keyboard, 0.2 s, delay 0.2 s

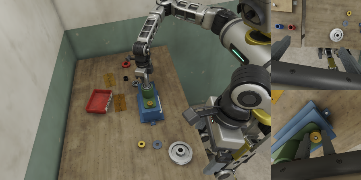R -48 756 783, 2 100 -2, 36 1 93, 24. L 103 481 258, -27 96 1, 4 0 100, 110. Base. Camera 1648, -10 71 70, 99 14 0

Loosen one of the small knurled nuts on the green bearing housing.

R> s1 q23 j1 x24
